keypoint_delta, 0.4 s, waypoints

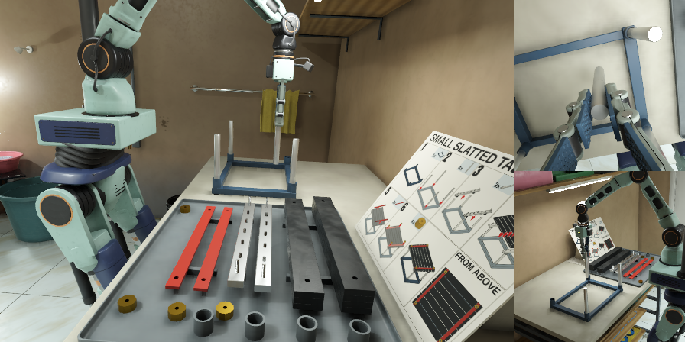R 78 123 1029, 0 100 0, -1 0 -100, 18. Base. Camera 362, 1 28 96, 100 -5 0

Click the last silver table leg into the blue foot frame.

R537504640501500493501500511 B500500500
